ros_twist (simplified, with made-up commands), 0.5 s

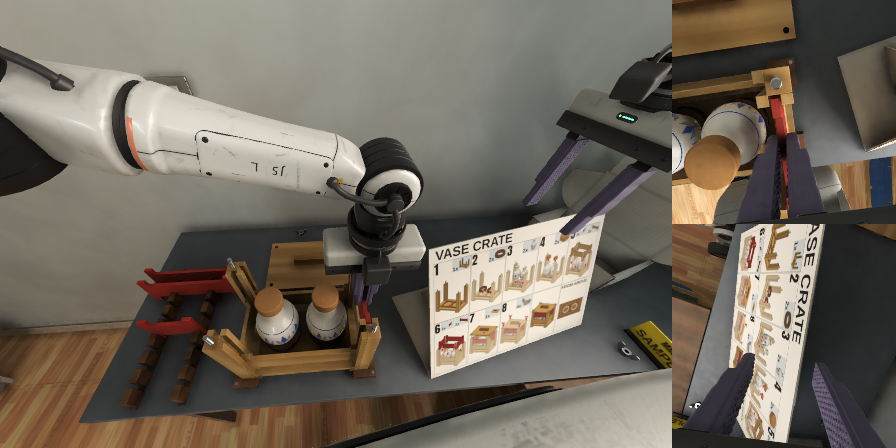R 340 -420 328, 0 0 -100, 100 6 0, 60. L 326 -104 191, 1 0 -100, -14 -99 0, 7. Base. Head -12 46. Camera 149 -17 580, 68 -15 -72, -21 -98 0

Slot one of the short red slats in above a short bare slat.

right_twist: {linear: {x: 0.000, y: 0.000, z: 0.000}, angular: {x: 0.00, y: 0.00, z: 0.00}}
right_gripper: {position: 0.060}
left_twist: {linear: {x: 0.000, y: 0.000, z: -0.001}, angular: {x: 0.00, y: 0.00, z: 0.00}}
left_gripper: {position: 0.018}
cmd_vel: {linear: {x: 0.000, y: 0.000}, angular: {z: 0.000}}
head: {pan: 0.00, tilt: 0.00}
